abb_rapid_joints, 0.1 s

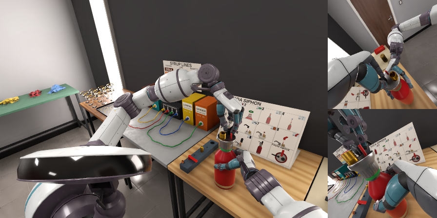R joints 113 58 -77 127 55 -35 104, 687 -3 989, -1 86 -50, 100 1 0, 85, tips 22 5 153, 30 110 154, 6 111 154. L joints 141 35 -79 90 126 -75 -31, 710 -4 1147, -4 -6 -100, 1 100 -6, 2, tips 22 -43 153, 24 -75 155, 9 -56 79. Torso joints 285. Base. Camera 117 -340 1577, 55 72 -43, 76 -65 -11
T_ROB_R: MoveAbsJ [113.3,58.3,-76.7,127.1,55.3,-34.6,104.4], vmax, fine, tool0;
T_ROB_R: g_MoveTo 85.3;
T_ROB_R: Set_thumb [21.7,4.7,153.5];
T_ROB_R: Set_index [29.9,109.6,154.5];
T_ROB_R: Set_middle [5.5,111.2,154.2];
T_ROB_L: MoveAbsJ [141.1,35.2,-79.0,90.0,125.5,-75.4,-30.5], vmax, fine, tool0;
T_ROB_L: g_MoveTo 2.1;
T_ROB_L: Set_thumb [21.6,-43.0,152.9];
T_ROB_L: Set_index [23.7,-75.0,154.8];
T_ROB_L: Set_middle [8.8,-55.8,78.8];
Set_torso [285.2];
Set_base [0.0,0.0,0.0];

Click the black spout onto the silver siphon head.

T_ROB_R: MoveAbsJ [113.3,58.3,-76.7,127.1,55.3,-34.5,104.4], vmax, fine, tool0;
T_ROB_R: g_MoveTo 70.4;
T_ROB_R: Set_thumb [22.5,35.4,151.4];
T_ROB_R: Set_index [29.2,89.9,153.6];
T_ROB_R: Set_middle [5.8,99.5,153.2];
T_ROB_L: MoveAbsJ [141.0,35.3,-79.1,90.2,125.4,-75.2,-30.6], vmax, fine, tool0;
T_ROB_L: g_MoveTo 0.0;
T_ROB_L: Set_thumb [24.3,-61.3,146.9];
T_ROB_L: Set_index [26.6,-56.5,148.0];
T_ROB_L: Set_middle [8.8,-56.0,78.9];
